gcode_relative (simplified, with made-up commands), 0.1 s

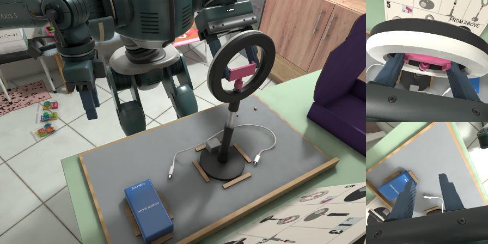R 396 -320 208, 13 -2 -99, -93 34 -13, 37. L 534 -41 313, 69 0 -72, -1 -100 0, 64. Base. Camera 878 -368 598, -62 36 -69, 48 88 3

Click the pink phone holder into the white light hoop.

T2 G91 G1 X-0.5 Y-0.9 Z-4.0 A0.3 B0.4 C0.0 S57.1
